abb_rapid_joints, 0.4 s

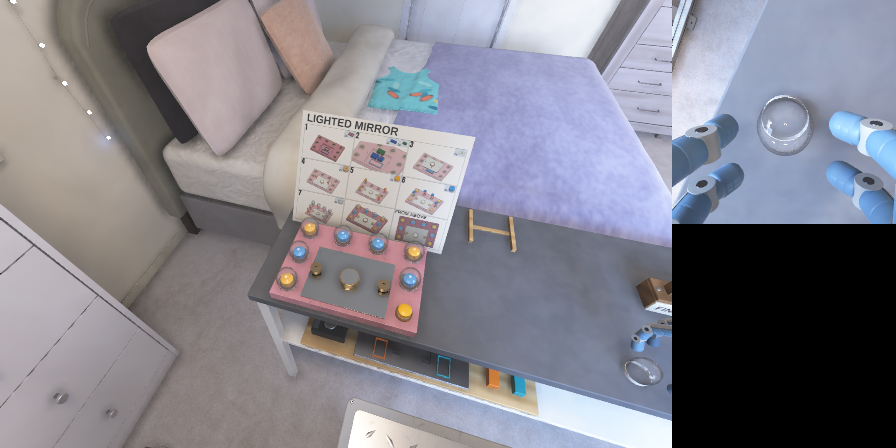R joints 45 43 120 0 18 -75, 575 -329 73, 0 0 -100, 87 49 0, 58, tips 18 -37 147, 18 37 147, -18 37 146, -18 -36 146. Torso joints 485. Base. Camera 247 211 672, 62 18 -76, 28 -96 0
MoveAbsJ [44.7,42.6,119.9,0.3,17.6,-74.6], vmax, fine, tool0;
g_MoveTo 57.8;
Set_thumb [18.1,-36.6,146.9];
Set_index [18.4,37.2,146.6];
Set_middle [-18.4,37.0,146.1];
Set_ring [-18.4,-36.3,146.2];
Set_torso [485.3];
Set_base [0.0,0.0,0.0];

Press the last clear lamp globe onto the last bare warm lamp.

MoveAbsJ [44.5,47.5,118.6,0.2,13.9,-74.2], vmax, fine, tool0;
g_MoveTo 39.3;
Set_thumb [18.1,-25.9,147.0];
Set_index [18.4,26.8,146.6];
Set_middle [-18.4,27.0,146.6];
Set_ring [-18.4,-25.8,146.6];
Set_base [0.0,-0.2,0.0];
